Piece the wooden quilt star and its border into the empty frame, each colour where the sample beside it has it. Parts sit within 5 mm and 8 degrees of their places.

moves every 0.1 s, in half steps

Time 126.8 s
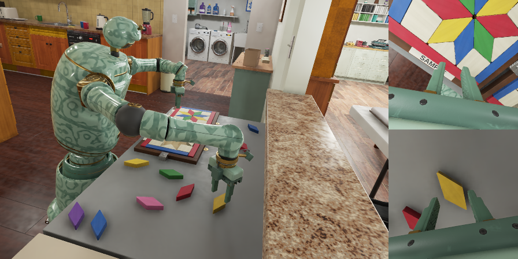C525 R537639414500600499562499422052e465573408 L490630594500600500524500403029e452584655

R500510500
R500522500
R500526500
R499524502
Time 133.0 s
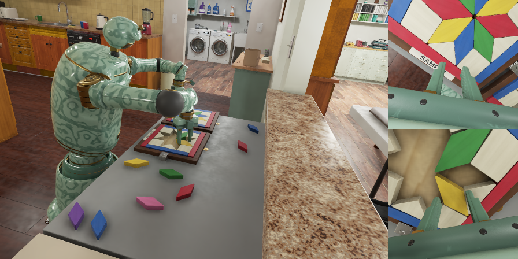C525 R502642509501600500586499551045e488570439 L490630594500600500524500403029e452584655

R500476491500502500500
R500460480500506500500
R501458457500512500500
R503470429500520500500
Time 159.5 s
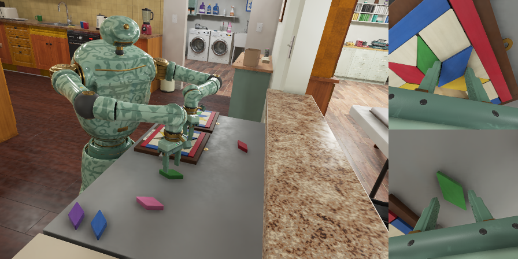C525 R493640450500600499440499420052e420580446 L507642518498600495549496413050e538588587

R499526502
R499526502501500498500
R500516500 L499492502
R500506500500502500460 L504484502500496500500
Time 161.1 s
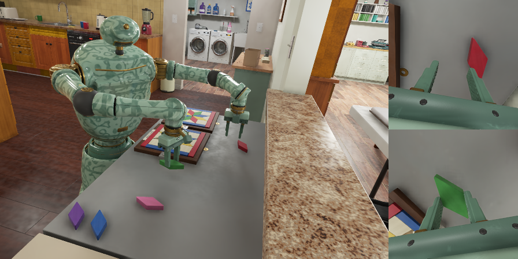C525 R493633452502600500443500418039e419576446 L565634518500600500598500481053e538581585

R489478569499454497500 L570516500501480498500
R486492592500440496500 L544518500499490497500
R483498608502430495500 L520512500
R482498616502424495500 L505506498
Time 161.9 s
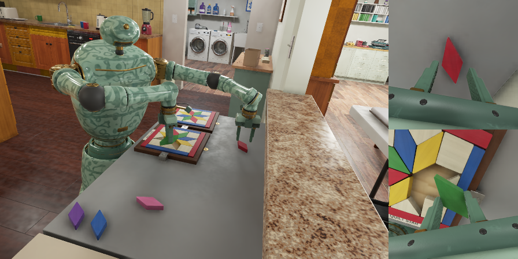C525 R485632497507600505538502407039e424574450 L576638518501600501600499492053e538583579

R488522571503470499500
R492524547502486501500
R497518523
R499510508
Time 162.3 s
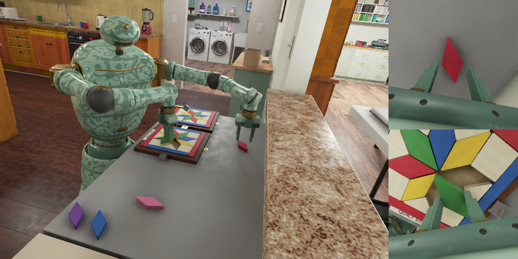C525 R484636508506600507551503414039e428577454 L576638518501600501600499492053e538583579

R499504502501500498500
hold
R498498499
hold
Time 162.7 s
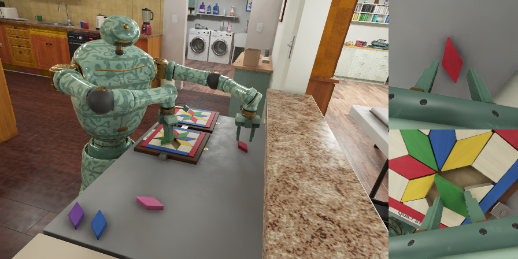C525 R484637509506599508551503414039e428577453 L576638518501600501600499492053e538583579

hold
R500504500
R502508501e502512501
R499506497e499512497
R494502493
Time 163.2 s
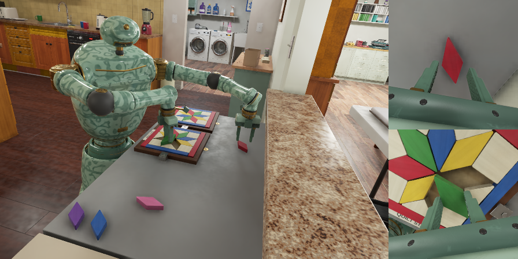C525 R484638508506600508551504414039e428579453 L576638518501600501600499492053e538583579

R492500492
R494502493
R497506497497500501500
R498508499494500504500
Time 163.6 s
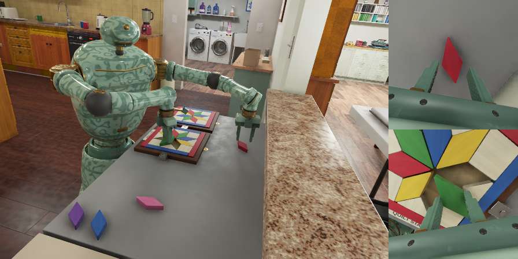C525 R483639507506600507551503414039e427579452 L576638518501600501600499492053e538583579

R499508502492500503500
R501508503494500504500
R499508502493500506500
R499508502493500506500
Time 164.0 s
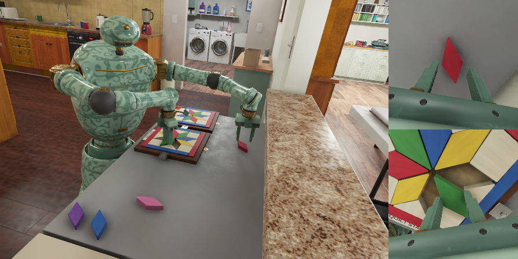C525 R483642507502600502551500414039e430578455 L576638518501600501600499492053e538583579

hold
R499500502
hold
hold
hold
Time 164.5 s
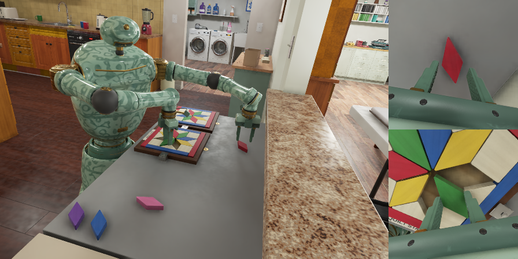C525 R483642507501600500551500414039e430578456 L576638518501600501600499492053e538583579

R500500500500500500510 L497510501500502500500
R500500500500500500506 L496522500
L497528501
R497496501 L497526501
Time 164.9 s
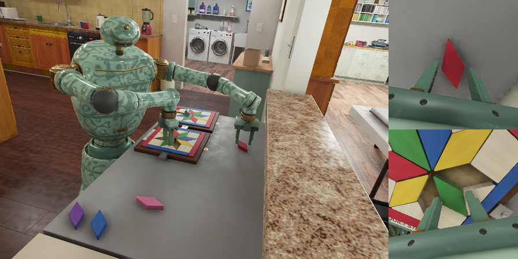C525 R483642507501600500551500414045e431578456 L576643518501600501600499491053e538585579

R497490501 L497516501
R497480497 L498508499500500500460
R494462484500506500500 L500502500500500500460
R490450467500512500500 L499498502500500500460
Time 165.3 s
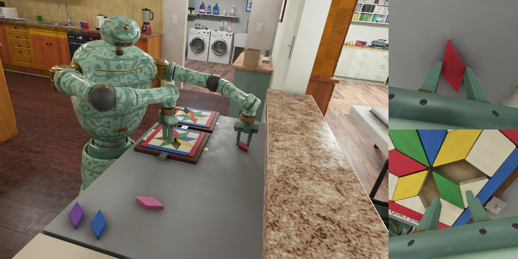C525 R482636504501600500548500412045e429575455 L576645518501600501600499491040e537586579

R482458437500522500500 L499498502500500500490
R473474412500530500507 L498498499500500500490
R466486393500538500500 L498498499500500500490
R463496385499540502500 L500496500
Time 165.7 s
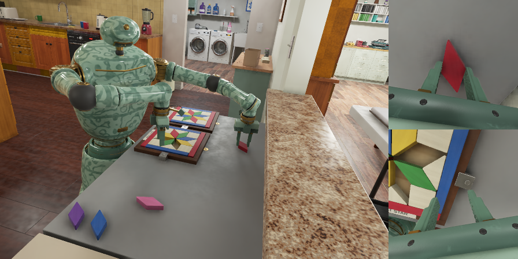C525 R477631487501600500529500404052e417571444 L576645518501600501600500491040e537586579

R463500381499542502500 L499488502
R463500381500542500500 L497476501
R462500378498542499500 L497454501
R461500380497542501500 L494434499
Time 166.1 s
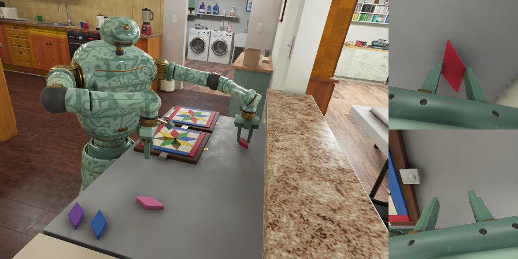C525 R468632457501600500493500400052e400572435 L575637518501600501600499491040e538584579

R463498381499542502500 L481440498502502501500
R464498384499542502500 L461458494502504501500
R464500379499544502500 L433476488502504501500e502480516
R463500381498542499500 L408492486504506502500
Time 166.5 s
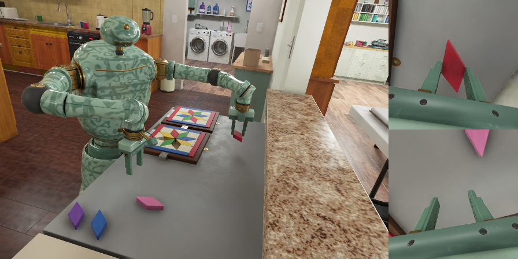C525 R460632430500600500460500408052e388572432 L564630516501600502599499488040e538579582

R462498383498540499500 L394498484504508502500
R463500381500542500500 L386500481505508502500
R465500382499542502500 L383498479505508504500
R465502382497540501500 L380498480503508503500
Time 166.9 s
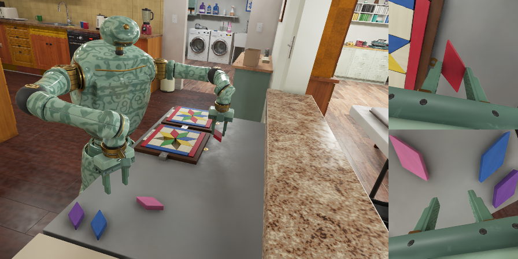C525 R452632404500600500434500425052e384572431 L540630511501600505598500482040e538577581

R467508391498532499500 L382500481504506502500
R470518404498524499500 L380500480505508502500
R480526430497516501500 L383498479505508502500
R487530455 L384502482504506502500
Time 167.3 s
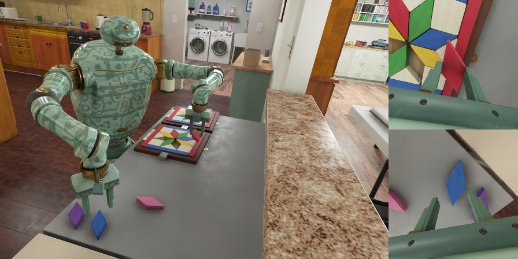C525 R446637385500600501422500437052e391575432 L514630507501600508597501477040e537574572

R496520479 L392508483503506503500
R501510494498500499500 L404514484
L429522488501502503500
R502500501 L455526493
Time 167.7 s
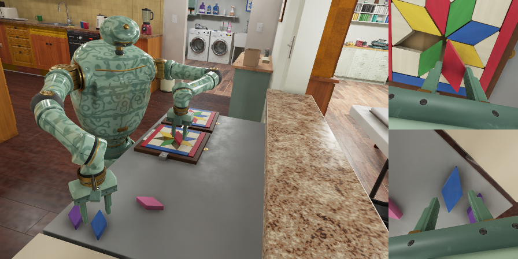C525 R446639383500600500422500438052e393577433 L496634504500600510597502474040e533574561

L477518497
L492510499
L498504499500502500500
hold
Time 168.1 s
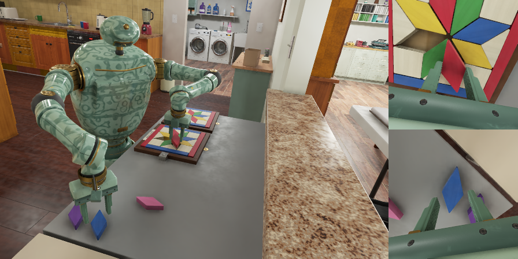C525 R446639383500600500422500438052e393577433 L495637503500600510596502473040e532576559

hold
R499498502
L499502502
L499508502
L500510500
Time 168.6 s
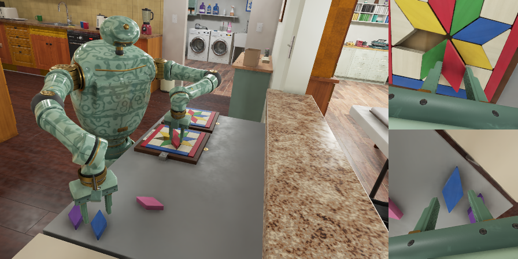C525 R446639383500600500422500437052e393577433 L495638503500600510596502473040e532577559

L502506496500498500500
L501504494
L499506497496500500500
L499508502492500499500
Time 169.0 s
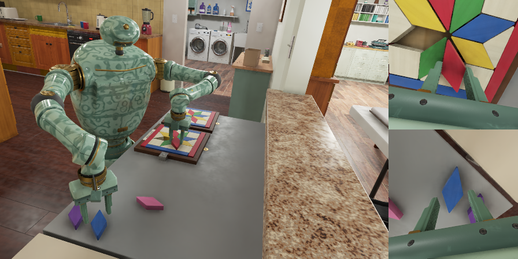C525 R446639383500600500422500438052e393577433 L495640502500600508597502474040e532578559

L499508502492500499500
L499508502492500499500
L499508502492500499500
L499508502492500499500
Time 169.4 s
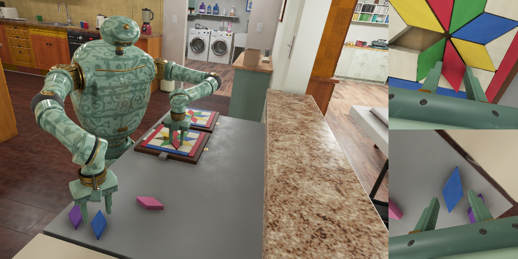C525 R446639383500600500422500438052e393577433 L495642502501600502597499474040e533581562

hold
hold
R499500502 L499498502500500500510
R499510502 L499498502500500500506
